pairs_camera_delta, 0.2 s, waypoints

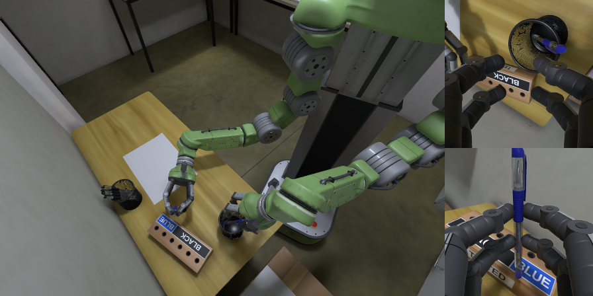R -150 200 686, -11 88 -46, -97 -20 -16, 4, tips 19 -10 146, 18 10 147, -18 9 146, -18 -11 147. L 47 190 616, -37 36 85, 77 64 6, 27, tips 19 21 147, 18 -22 147, -18 -21 147, -18 22 147. Base. Camera 805, -4 -58 -82

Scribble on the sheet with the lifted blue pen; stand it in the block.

R: position x=-54 y=+35 z=-25 rotation rx=-9.0 ry=+12.0 rz=-8.2 grip=-4 thumb thumb_x=+0 thumb_y=+15 thumb_z=-7 index index_x=+0 index_y=-24 index_z=-13 middle middle_x=+0 middle_y=-21 middle_z=-11 ring ring_x=+0 ring_y=+19 ring_z=-9 | L: position x=+44 y=+18 z=-16 rotation rx=-2.3 ry=+2.6 rz=-15.9 grip=+1 thumb thumb_x=+0 thumb_y=-1 thumb_z=+0 index index_x=+0 index_y=+0 index_z=+0 middle middle_x=+0 middle_y=+0 middle_z=+0 ring ring_x=+0 ring_y=+0 ring_z=+0 | base forward=+0 left=+0 turn_left=+0.0
